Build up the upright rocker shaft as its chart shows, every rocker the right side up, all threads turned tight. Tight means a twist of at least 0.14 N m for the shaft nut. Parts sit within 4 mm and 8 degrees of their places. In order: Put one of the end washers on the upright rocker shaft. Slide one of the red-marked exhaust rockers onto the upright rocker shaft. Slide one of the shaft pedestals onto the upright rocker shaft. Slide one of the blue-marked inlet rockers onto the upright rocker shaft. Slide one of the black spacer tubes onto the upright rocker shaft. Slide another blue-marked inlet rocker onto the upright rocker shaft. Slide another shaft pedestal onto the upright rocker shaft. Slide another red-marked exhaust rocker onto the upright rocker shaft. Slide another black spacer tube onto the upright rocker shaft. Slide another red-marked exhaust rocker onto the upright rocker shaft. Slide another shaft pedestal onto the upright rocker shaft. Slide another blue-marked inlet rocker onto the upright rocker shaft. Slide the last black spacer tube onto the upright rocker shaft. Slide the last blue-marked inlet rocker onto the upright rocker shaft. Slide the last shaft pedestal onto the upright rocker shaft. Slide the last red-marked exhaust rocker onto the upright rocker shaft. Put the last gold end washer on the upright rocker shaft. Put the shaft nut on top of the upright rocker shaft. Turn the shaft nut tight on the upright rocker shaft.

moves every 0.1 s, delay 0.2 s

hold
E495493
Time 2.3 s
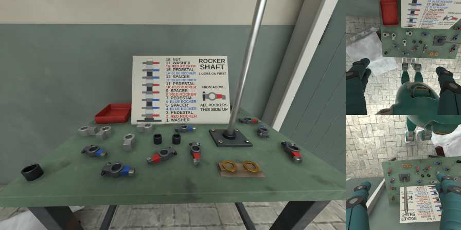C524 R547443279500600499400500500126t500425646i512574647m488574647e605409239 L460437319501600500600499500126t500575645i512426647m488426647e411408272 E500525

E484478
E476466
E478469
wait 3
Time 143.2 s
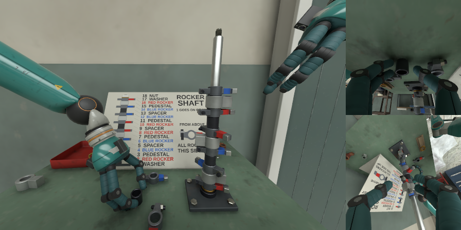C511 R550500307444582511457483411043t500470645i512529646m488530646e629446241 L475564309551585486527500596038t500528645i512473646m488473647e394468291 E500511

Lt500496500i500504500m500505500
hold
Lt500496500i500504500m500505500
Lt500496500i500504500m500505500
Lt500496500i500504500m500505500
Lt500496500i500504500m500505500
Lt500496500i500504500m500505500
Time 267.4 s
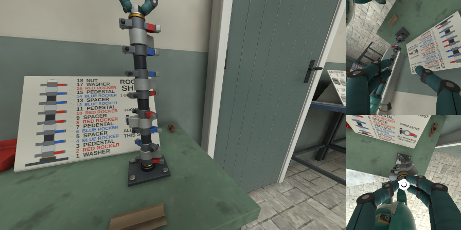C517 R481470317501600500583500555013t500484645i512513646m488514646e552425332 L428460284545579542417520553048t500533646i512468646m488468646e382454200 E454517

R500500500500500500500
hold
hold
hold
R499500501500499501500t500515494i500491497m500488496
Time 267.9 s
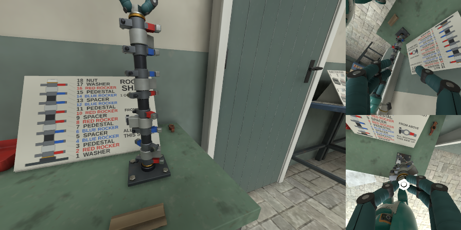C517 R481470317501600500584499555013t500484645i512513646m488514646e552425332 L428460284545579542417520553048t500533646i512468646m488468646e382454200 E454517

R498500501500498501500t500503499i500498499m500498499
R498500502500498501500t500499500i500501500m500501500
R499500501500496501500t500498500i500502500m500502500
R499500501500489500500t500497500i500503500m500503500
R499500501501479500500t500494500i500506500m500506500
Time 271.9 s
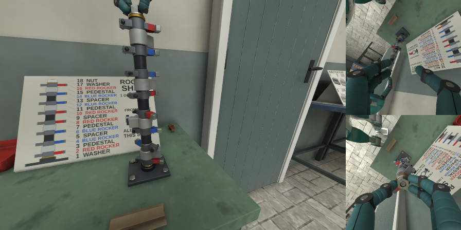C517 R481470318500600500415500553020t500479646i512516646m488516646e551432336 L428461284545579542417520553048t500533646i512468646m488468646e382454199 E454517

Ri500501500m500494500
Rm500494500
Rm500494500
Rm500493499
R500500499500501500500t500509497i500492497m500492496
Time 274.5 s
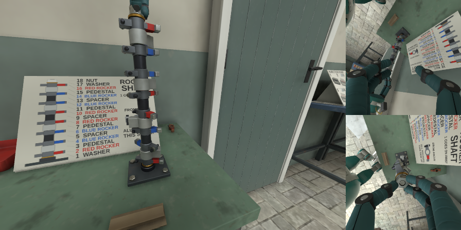C517 R482470318500600501477499597011t500482645i512513646m488507647e552430334 L428460284545579542417520553048t500533646i512468646m488468646e382454200 E454517

hold
R498500500499501500500
R498500500499505501500
R498500500498509501500
R498500500498510501500
R498500500499509500500
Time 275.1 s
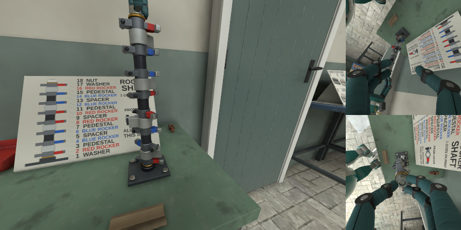C517 R482470318500600501482499598011t500482645i512513646m488507647e553430334 L428460284545579542417520553048t500533646i512468646m488468646e382454200 E454517

hold
R497500500
hold
hold
R497500500500506501500
R497500500500511501500
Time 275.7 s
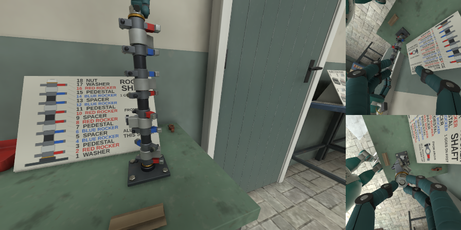C517 R482470318500600500491500600011t500482645i512513646m488507646e552430334 L428460284545579542417520553048t500533646i512468646m488468646e382454200 E454517

R497500500499512501500t500524488m500484491
R497500501499510501500
R497501502500506500500
R498501503500503500500t500522489i500479491m500498500
hold
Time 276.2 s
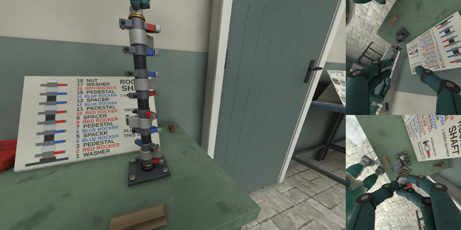C517 R482470317500600500506500600003t500483644i512514646m488492639e553430334 L428460284545579542417520553048t500533646i512468646m488468646e382454200 E454517

hold
R499500501500500500500
hold
hold
hold
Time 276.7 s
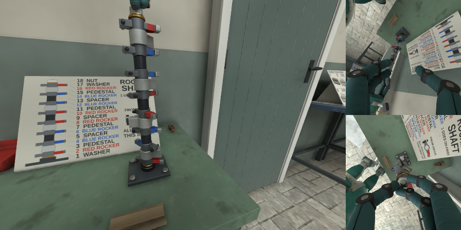C517 R482470317500600500506500600002t500484644i512514646m488492639e553430334 L428460284545579542417520553048t500533646i512468646m488468646e382454200 E454517

R500500500500500500500
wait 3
Rt500515494i500484494m500499499
Rt500504499i500495499m500499500
Rt500499500i500501500m500501500
Rt500498500i500502500m500503501
Rt500497499i500503499m500504500
Rt500496499i500504499m500507501
Rt500486501i500513500m500532506
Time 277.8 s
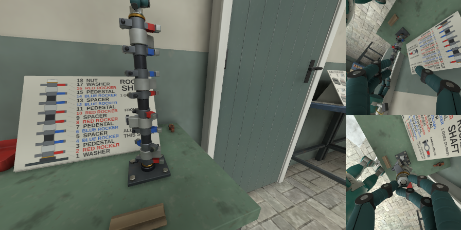C517 R483470317500600500506500600007t500481645i512517647m488492639e553429334 L428460284545579542417520553048t500533646i512468646m488468646e382454200 E454517

Rt500487501m500536507
Rt500493501i500508500m500537506
Rm500527502
Rm500507501
R500500500m500497501
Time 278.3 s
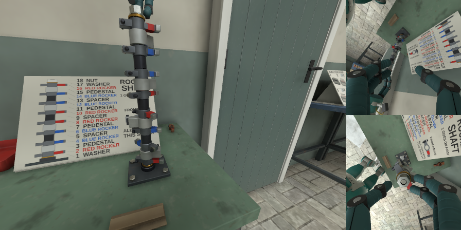C517 R483470317500600500506500600044t500469645i512530647m488530645e553429334 L428460284545579542417520553048t500533646i512468646m488468646e382454200 E454517

R500498500
R499488502500502500500
R499479500500501500500
R504476489500496500500
R510479477500491500500
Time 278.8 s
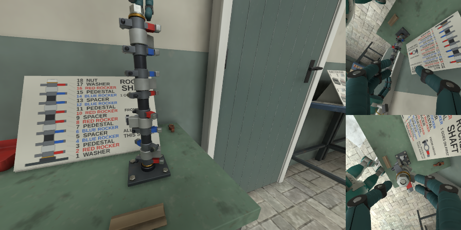C517 R482466318500600500508500600044t500469645i512530647m488530646e552428334 L428460284545579542417520553048t500533646i512468646m488468646e382454199 E454517

R514489467500486500500
R517499462500484500500
R518503460500483500500
R517503460499483500500
R516503463499485500500
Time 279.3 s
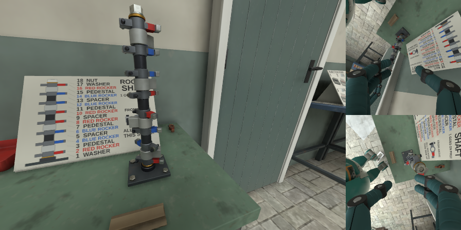C517 R489460302499600500485500599044t500469645i512530647m488530646e553425332 L428460284545579542417520553048t500533646i512468646m488468646e382454200 E454517

R514502468499487499500
R510502476499490499500
R507501484499493500500
R504501492500496500500
R501500497
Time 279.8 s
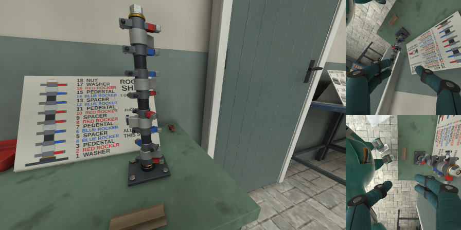C517 R496461285500600500461500592044t500469645i512530647m488530646e552422330 L428460284545579542417520553048t500533646i512468646m488468646e382454200 E454517

hold
hold
hold
hold
hold
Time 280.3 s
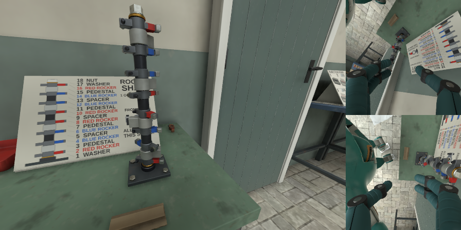C517 R497461283500600500459500591044t500469645i512530647m488530646e552422330 L428460284545579542417520553048t500533646i512468646m488468646e382454200 E454517

hold
hold
hold
hold
hold
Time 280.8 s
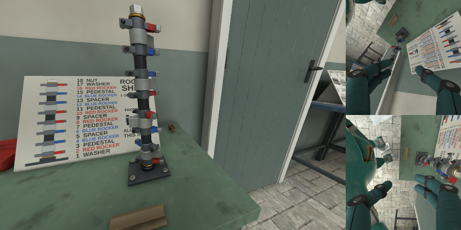C517 R497461283500600500459500591044t500469645i512530647m488530646e552422330 L428460284545579542417520553048t500533646i512468646m488468646e382454200 E454517

done
